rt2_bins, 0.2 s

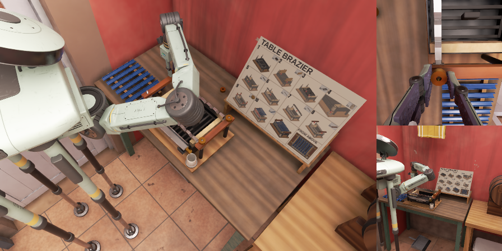R 605 141 172, 0 0 -100, -97 -25 0, 25. Base. Camera 281 -621 1022, 25 48 -84, 89 -46 0

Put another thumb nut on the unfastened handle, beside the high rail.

0 128 127 128 128 128 135 169 128 128 128
